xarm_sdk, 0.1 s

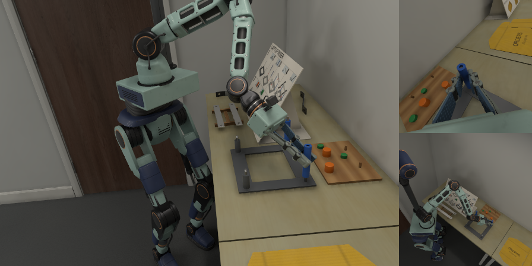R 678 40 88, 83 4 -55, 4 -100 0, 17. Base. Camera 1054 -613 566, -70 55 -46, 66 75 -11
arm.set_servo_cartesian([678.2, 39.9, 88.4, -179.5, -56.4, 2.0])
arm.set_gripper_position(105)
base.move(0.0, 0.0, 0.0)

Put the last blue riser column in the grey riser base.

arm.set_servo_cartesian([678.6, 40.2, 70.1, -179.8, -56.6, 2.0])
arm.set_gripper_position(0)
base.move(-0.1, 0.0, 0.0)
